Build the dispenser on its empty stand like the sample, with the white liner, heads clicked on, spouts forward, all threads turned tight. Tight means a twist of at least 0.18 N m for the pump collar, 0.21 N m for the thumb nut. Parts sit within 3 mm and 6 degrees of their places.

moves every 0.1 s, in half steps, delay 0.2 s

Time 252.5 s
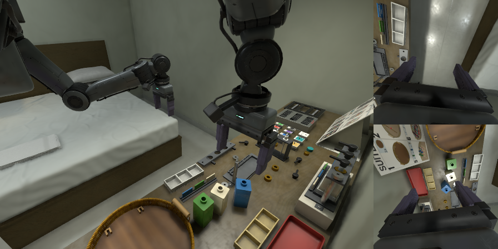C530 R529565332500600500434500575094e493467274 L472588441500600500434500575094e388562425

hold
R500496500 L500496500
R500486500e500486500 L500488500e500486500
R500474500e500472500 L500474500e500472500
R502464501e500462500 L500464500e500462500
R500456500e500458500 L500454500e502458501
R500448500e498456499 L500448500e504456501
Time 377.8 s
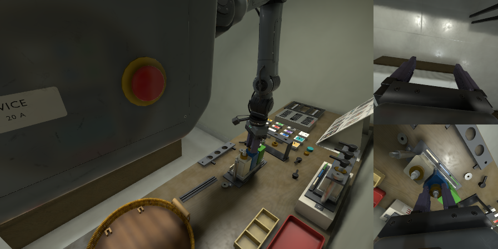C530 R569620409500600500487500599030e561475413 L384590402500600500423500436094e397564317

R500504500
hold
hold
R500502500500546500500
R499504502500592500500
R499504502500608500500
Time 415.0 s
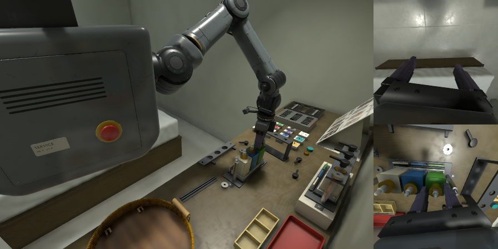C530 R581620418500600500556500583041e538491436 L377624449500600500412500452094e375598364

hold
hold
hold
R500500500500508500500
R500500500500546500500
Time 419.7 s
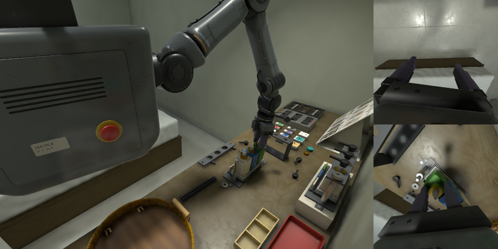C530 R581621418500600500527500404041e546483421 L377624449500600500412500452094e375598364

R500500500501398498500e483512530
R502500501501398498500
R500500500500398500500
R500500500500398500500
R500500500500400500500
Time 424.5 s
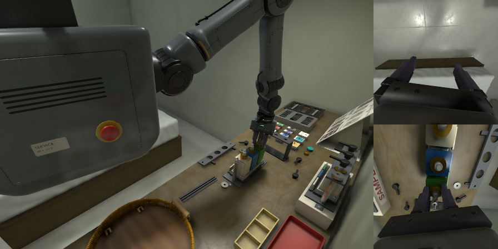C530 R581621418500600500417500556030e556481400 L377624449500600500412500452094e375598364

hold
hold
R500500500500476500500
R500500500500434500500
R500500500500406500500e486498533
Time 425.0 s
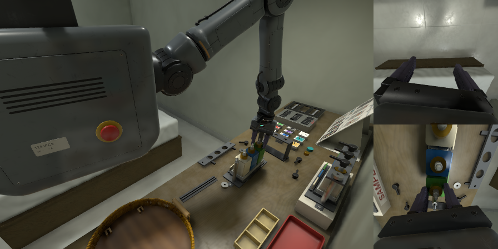C530 R581621418500600500413500550040e556481400 L377624449500600500412500452094e375598364

R500500500500400500500
R500500500500400500500
R500500500500398500500
R500500500500398500500
R500500500500398500500
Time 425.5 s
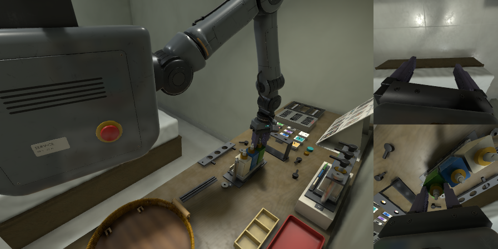C530 R581621418500600500409500459040e552481409 L377624449500600500412500452094e375598364

R500500500500398500500e484502532
R500500500500398500500
R500500500500400500500
R500500500500400500500
R500500500500398500500
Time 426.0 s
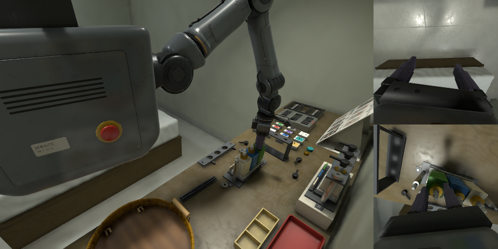C530 R581621418500600500484500401040e548482417 L377624449500600500412500452094e375598364

R500500500500398500500
R502500501500398500500e485512531
R502500501500398500500
R500500500500400500500
R500500500502400501500
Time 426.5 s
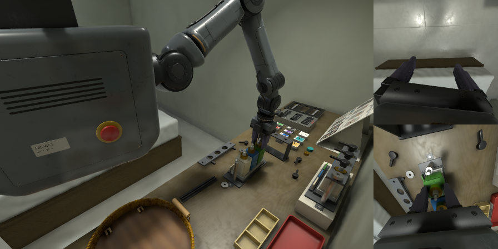C530 R581621418500600500573500432040e544485425 L377624449500600500412500452094e375598364

R500500500502398501500
R500500500500398500500
R500500500500422500500
R500500500500464500500
hold
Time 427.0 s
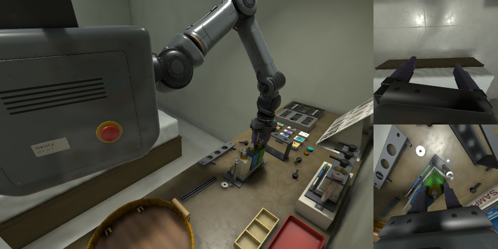C530 R581621418500600500599500516040e541487430 L377624449500600500412500452094e375598364

hold
R500500500500500500460
hold
hold
hold
hold
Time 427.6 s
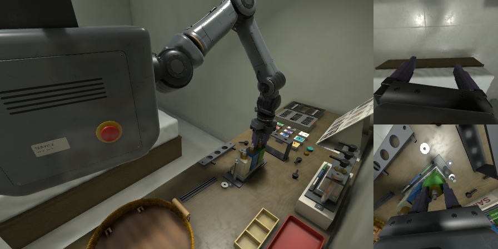C530 R581621418500600500598500520030e541488430 L377624449500600500412500452094e375598364

hold
R500500500500524500500
R500500500500566500500e505494491
R500500500500594500500
R500502500500602500500
R500500500500602500500
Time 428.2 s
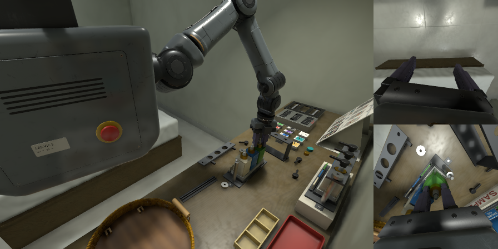C530 R581621418500600500599500486030e542486428 L377624449500600500412500452094e375598364

R500500500502602501500
R500502500502604501500
R500502500500604500500
R499500502500602500500e510494478
R499500502500602500500
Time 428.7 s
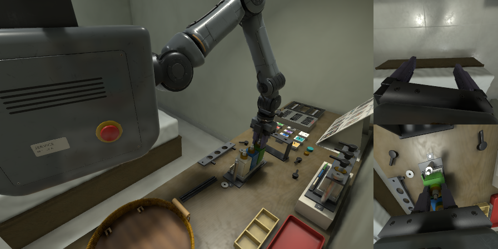C530 R581621418500600500534500406030e547483420 L377624449500600500412500452094e375598364

R501500503503602499500
R502500501503604499500
R502500501502604501500
R501500503502602501500
R501500503501602498500
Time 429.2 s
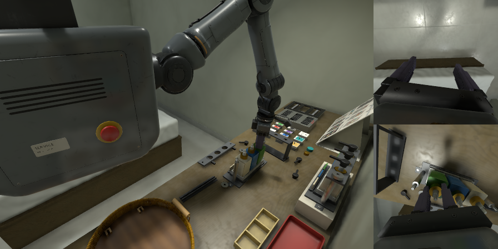C530 R581622418500600500439500420030e550482413 L377624449500600500412500452094e375598364

R501500503501602498500e511498476
R502500501503602499500
R502500501503604499500
R502500501501580498500
R502500501500538500500
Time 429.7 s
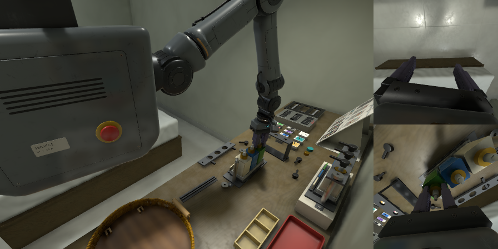C530 R580622418500600500400500497030e554481405 L377624449500600500412500452094e375598364

hold
hold
hold
R500500500500524500500
R500500500500540500500
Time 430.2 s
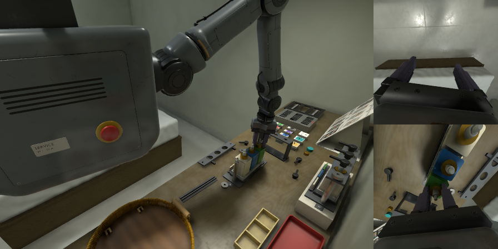C530 R581622418500600500403500525030e555481403 L377624449500600500412500452094e375598364

R500500500500528500500
hold
hold
R500500500500502500510
R500500500500502500506
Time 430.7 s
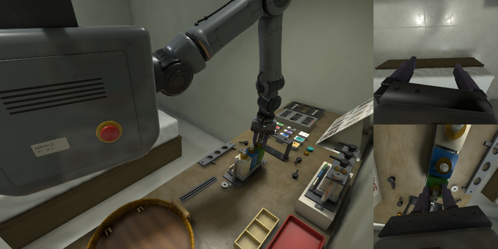C530 R581622418500600500409500541030e555481401 L377624449500600500412500452094e375598364

hold
hold
hold
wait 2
R500500500500494500500
R500500500500490500464
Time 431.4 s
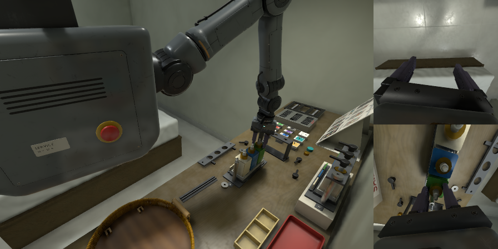C530 R581622418500600500409500541036e555481401 L377624449500600500412500452094e375598364

R500500500500492500500
hold
hold
R500500500500502500500
R500500500500510500500
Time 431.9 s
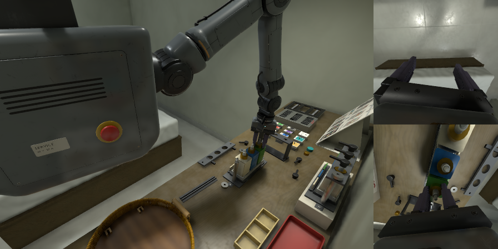C530 R581622418500600500407500536030e555481402 L377624449500600500412500452094e375598364

R500500500500516500500
hold
R500500500500504500500
hold
hold
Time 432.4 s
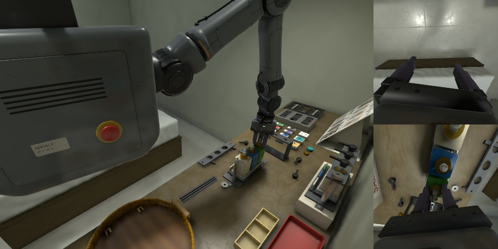C530 R581622418500600500410500543030e555481401 L377624449500600500412500452094e375598364

R500500500500502500510
hold
hold
hold
hold
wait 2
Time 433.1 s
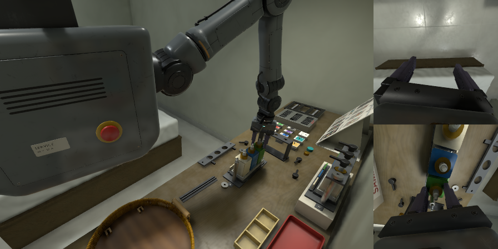C530 R581622418500600500410500544040e555481401 L377624449500600500412500452094e375598364

hold
R500496500 L500496500
R500484500e498484506 L500484500e500484500
R500468500e497468508 L500468500e500466500
R502456501e497456501 L499456502e499458502
R502450501e497454497 L500452500e499458504
R500454500e497456497 L500454500e499458502
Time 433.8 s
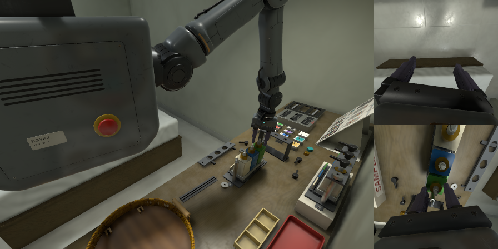C530 R581615418500600500410500544040e555475401 L377617449500600500412500452094e375592364

R498460499e500460500 L500458500e500460500
R498462499e500462500 L500460500e500460500
R500464500e502462501 L500464500e500460500
R500468500e505466504 L500470500e501460498
R500482500e505478504 L500482500e501470496
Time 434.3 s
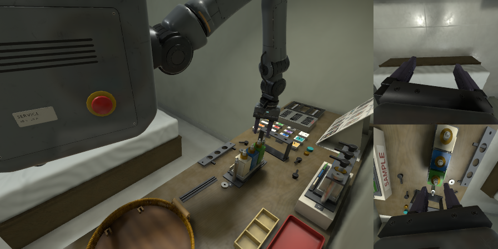C530 R581603418500600500410500544040e554463401 L377605449500600500412500452094e375580364

hold
hold
hold
hold
hold
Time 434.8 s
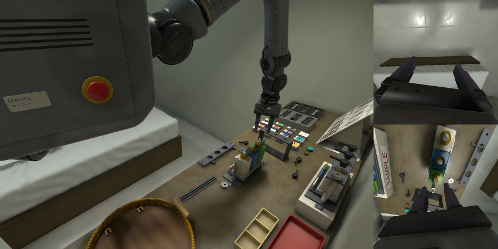C530 R581601418500600500410500544040e555461402 L377603449500600500412500452094e375577364

B501501496
B506503484
B514505468
B521508453
B526510442
B529510436
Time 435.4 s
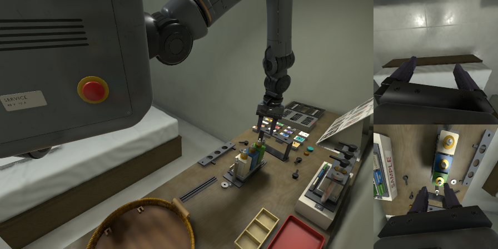C530 R582601411500600500413500550040e556460395 L382603456500600500409500458094e373577373

B529510435
B527510439
B523509447
B517506460
B510503476
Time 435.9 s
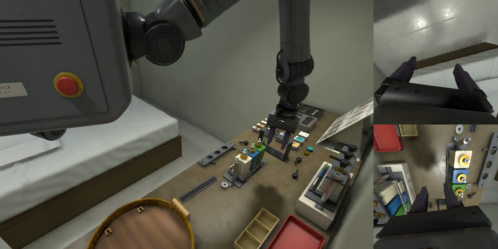C530 R584601386500600500428500569040e554460377 L400603478500600500402500481094e372577399

hold
L501500498
hold
hold
hold
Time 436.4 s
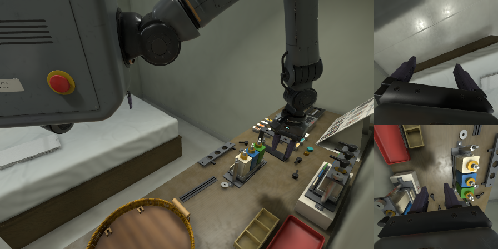C530 R584601380500600500432500573040e554460374 L405603482500600500401500487094e372577403

hold
R481506523500502500522
R461514549
R444520567500502500500
R436524577500504500500
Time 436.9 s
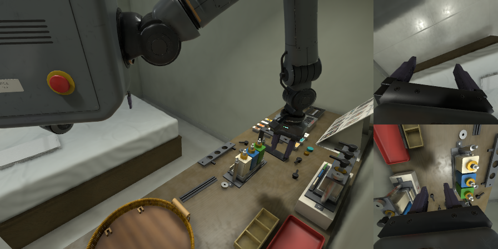C530 R581602384500600500432500574040e554461374 L405603482500600500401500486094e372577403

R434524580500504500500
R436524581500504500500
R436526581500504500500
R435530578500504500500
R439544574500504500500
